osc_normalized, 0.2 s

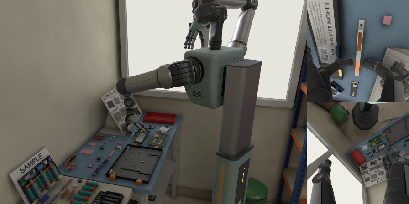R 292 -180 603, 0 0 -100, 0 100 0, 126, tips 0 -75 145, 23 74 147, 0 74 147, -23 74 147. L 564 108 8, -9 -5 -99, 86 50 -10, 19, tips 0 19 129, 23 -102 129, 0 -17 131, -23 -102 129. Base. Camera -615 1117 790, 66 -67 -34, -71 -70 0

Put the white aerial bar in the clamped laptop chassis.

[0.000, 0.000, 0.000, 0.000, 0.000, 0.000, -1.00, 0.000, 0.000, 0.000, 0.000, 0.000, 0.000, 0.000, 0.000, 0.000, 0.000, 0.000, 0.000, 0.000, 0.000, 0.000, 0.000, 0.000, 0.000, 0.85, 0.000, -0.030, 0.000, 0.000, 0.000, 0.000, 0.000, 0.033, -0.001, 0.000, 0.000, 0.000, 0.000, 0.000, 0.000]
